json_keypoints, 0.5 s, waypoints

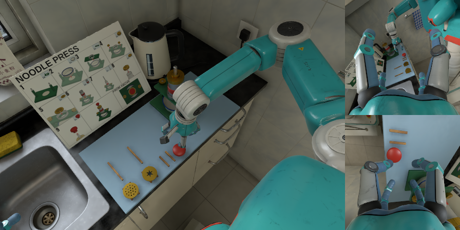R 385 -245 116, 16 0 -99, 71 -70 12, 56, tips 0 -35 123, 34 0 123, 0 34 123, -34 0 123. L 364 188 342, -22 -97 -14, -93 16 34, 126, tips 0 73 123, 73 0 123, 0 -73 123, -73 0 123. Base. Camera 158 40 771, 37 -41 -83, -76 -65 -1
{"right": {"points": [365.6, -244.5, 234.2, 358.3, -218.4, 111.3, 411.9, -271.0, 120.2], "thumb": [0.0, -34.6, 123.4], "index": [34.2, 0.0, 122.9], "middle": [0.0, 34.4, 123.2], "ring": [-34.1, 0.0, 122.9]}, "left": {"points": [390.7, 303.5, 358.0, 296.7, 199.4, 366.1, 432.3, 175.7, 317.0], "thumb": [0.0, 72.7, 123.1], "index": [72.8, 0.0, 123.1], "middle": [0.0, -72.8, 123.1], "ring": [-72.8, 0.0, 123.1]}, "base": [0.0, 0.0, 0.000]}

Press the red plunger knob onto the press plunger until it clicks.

{"right": {"points": [371.5, -230.5, 192.9, 342.4, -209.7, 72.4, 402.7, -253.4, 73.3], "thumb": [0.0, -34.1, 122.8], "index": [34.1, 0.0, 122.8], "middle": [0.0, 34.2, 123.2], "ring": [-34.2, 0.0, 122.7]}, "left": {"points": [390.8, 303.5, 357.8, 296.8, 199.5, 365.9, 432.4, 175.8, 316.8]}}
